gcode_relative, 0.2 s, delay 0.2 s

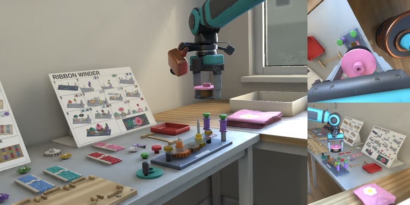R 553 -272 181, 0 0 -100, -98 22 0, 81. Camera -60 538 311, 72 -68 -15, -69 -72 -6

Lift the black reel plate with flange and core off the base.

G91 G1 X6.2 Y-36.0 Z-14.9 A0.1 B-0.1 C-18.7 S71.4
